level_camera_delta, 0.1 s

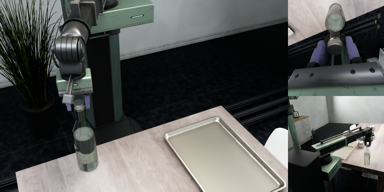R -194 581 716, 0 100 1, -98 0 -21, 42. Camera 867, 0 61 79, 100 -1 0

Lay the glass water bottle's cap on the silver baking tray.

R501502500
